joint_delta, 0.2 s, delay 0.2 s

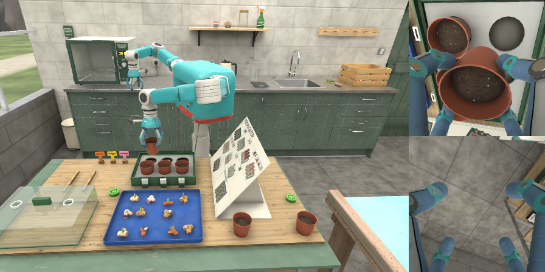R joints 72 101 -62 128 107 -87 -6, 327 -395 246, 0 -1 -100, 64 77 0, 80, tips 0 -46 123, 46 0 123, 0 47 123, -47 0 123. L joints 86 75 -86 118 -90 81 -9, 415 321 169, 6 13 -99, 36 -93 -11, 59, tips 0 36 123, 37 0 123, 0 -37 123, -36 0 123. Torso joints 538. Base. Camera 648 1293 692, -41 -79 -45, -89 45 2

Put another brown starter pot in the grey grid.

R500501500500501500499499t500500500i500500500m500500500r500500500 L454410482474438465571485t500488497i483500496m500517496r517500496
